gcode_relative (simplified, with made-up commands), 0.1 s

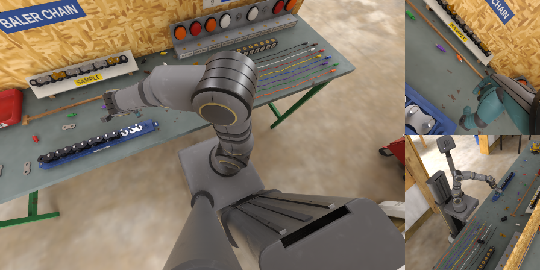R 386 277 75, 0 0 -100, 100 -6 0, 19, tips 14 17 91, 14 61 92, 5 37 62. Base. Camera -9 139 578, 34 -14 -93, -37 -93 0

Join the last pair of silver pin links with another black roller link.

G91 G1 X17.3 Y-23.1 Z-0.5 A0.0 B0.0 C-3.3 S20.0
